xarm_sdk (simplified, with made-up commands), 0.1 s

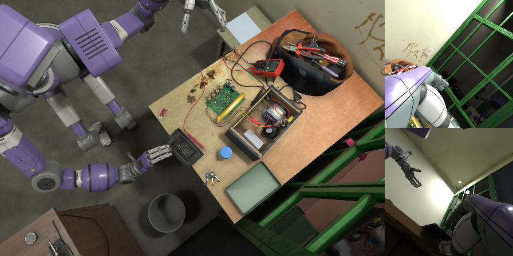R 467 202 7, 19 98 -8, 1 8 100, 28, tips 15 25 124, 21 68 126, 4 69 125, -12 70 122. L 284 487 347, 87 -45 -21, -47 -88 -3, 96, tips 15 12 123, 21 -106 124, 4 -106 125, -13 -107 122. Camera 648 189 1001, -19 14 -97, 57 82 1
right.set_servo_cartesian([467.0, 202.5, 6.7, 94.7, 0.3, 168.8])
right.set_gripper_position(251)
right.move_thumb(15.2, 25.0, 124.0)
right.move_index(20.6, 67.6, 125.6)
right.move_middle(4.3, 69.1, 125.4)
right.move_ring(-12.1, 69.7, 121.6)
left.set_servo_cartesian([284.3, 486.7, 346.7, -170.7, -77.7, -37.1])
left.set_gripper_position(850)
left.move_thumb(15.0, 12.0, 123.1)
left.move_index(21.1, -105.6, 124.2)
left.move_middle(4.0, -106.2, 125.3)
left.move_ring(-12.6, -106.9, 121.5)

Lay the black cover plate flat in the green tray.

right.set_servo_cartesian([469.5, 216.5, 6.7, 94.7, 0.3, 168.8])
right.set_gripper_position(224)
right.move_thumb(15.2, 24.0, 124.0)
right.move_index(20.6, 66.6, 125.6)
right.move_middle(4.3, 68.1, 125.4)
right.move_ring(-12.1, 68.5, 121.6)
left.set_servo_cartesian([284.3, 486.6, 346.7, -170.7, -77.7, -37.1])
